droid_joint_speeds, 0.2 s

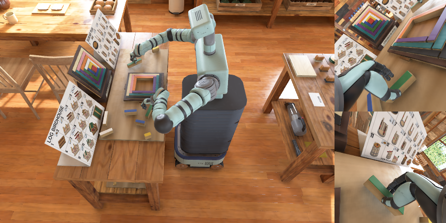R joints 52 52 -43 101 75 -129 142, 551 -303 857, 0 -1 -100, 60 -80 1, 14, tips 13 26 104, 17 52 106, 3 53 105. L joints 82 68 -93 139 52 -77 112, 406 143 861, 0 -1 -100, -96 28 0, 35, tips 13 -16 104, 18 -63 106, 4 -63 105. Torso joints 218. Base. Camera 256 1052 2048, 2 -60 -80, -100 -3 -1

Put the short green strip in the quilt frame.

[0.16, 0.12, 0.02, 0.96, 0.71, -0.58, 0.16, 0.99, 0.000, 0.000, 0.000, 0.000, 0.000, 0.000, 0.000, 0.000, 0.000, 0.00, 0.00, 0.00, 0.00, 0.00, 0.00, 0.00, 0.57, 0.000, 0.000, 0.000, 0.000, 0.000, 0.000, 0.000, 0.000, 0.000, 0.000, 0.000, 0.000, 0.00]
